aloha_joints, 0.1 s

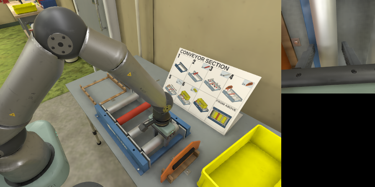R joints 27 40 6 107 -8 34 -16, 505 -191 50, -1 -1 -100, -2 100 -1, 56. Torso joints 537. Base. Camera 227 -476 657, 42 63 -65, 80 -60 -6
[0.469, 0.703, 0.107, 1.859, -0.142, 0.592, -0.287, 0.51, 0.537, 0.000, 0.000, 0.000]

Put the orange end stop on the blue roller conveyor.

[0.482, 0.653, 0.116, 1.854, -0.133, 0.645, -0.300, 0.48, 0.537, 0.000, 0.000, 0.000]
